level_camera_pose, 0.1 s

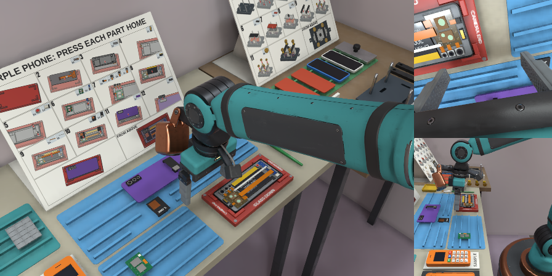R -1 665 574, -6 100 5, -73 -1 -68, 102. Camera 702, 0 68 73, 100 0 0
R500666394494600505427499432102

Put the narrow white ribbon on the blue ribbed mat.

R516666402492599509427500432110
